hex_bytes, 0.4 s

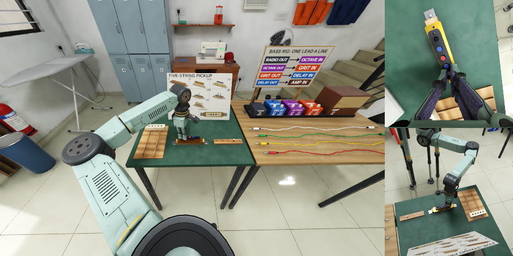R -50 498 487, 0 100 0, -32 0 -95, 7. Base. Camera 551, 0 67 74, 100 0 0

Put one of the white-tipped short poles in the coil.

80180180A800800800DA5800800800
